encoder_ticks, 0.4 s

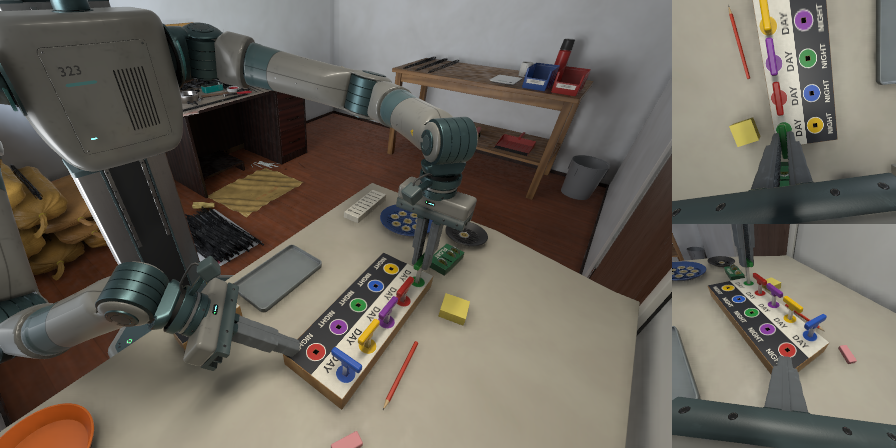R joints 29 14 -29 104 -138 72 -14, 674 7 832, 47 62 -63, 80 -60 0, 0. L joints 77 36 -74 70 -103 94 -49, 732 309 878, 0 0 -100, -99 -14 0, 11. Torso joints 680. Camera 964 -175 1343, -57 57 -59, 70 71 1
2383,2203,1715,3236,474,2869,1893,0,2922,2454,1211,2850,876,3121,1486,11,680

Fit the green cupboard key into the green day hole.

2383,2202,1711,3230,472,2872,1893,0,2914,2451,1208,2841,872,3111,1481,0,679
